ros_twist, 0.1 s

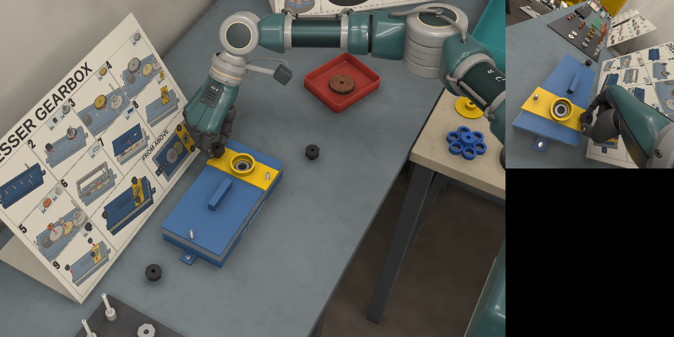R 622 -167 77, -1 -1 -100, 12 99 -1, 11, tips 14 28 124, 16 64 125, 7 44 71, -10 40 63, -21 39 57. Base. Camera 171 486 1043, 30 -53 -79, -87 -50 0

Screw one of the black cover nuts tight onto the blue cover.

twist: {linear: {x: 0.000, y: 0.000, z: 0.000}, angular: {x: 0.01, y: -0.01, z: -1.64}}
gripper: {position: 0.000}
thumb: {thumb_x: 0.000, thumb_y: 0.000, thumb_z: 0.000}
index: {index_x: 0.000, index_y: 0.000, index_z: 0.000}
middle: {middle_x: 0.000, middle_y: 0.000, middle_z: -0.010}
ring: {ring_x: 0.000, ring_y: 0.000, ring_z: 0.000}
little: {little_x: -0.004, little_y: 0.000, little_z: -0.016}
cmd_vel: {linear: {x: 0.000, y: 0.000}, angular: {z: 0.00}}
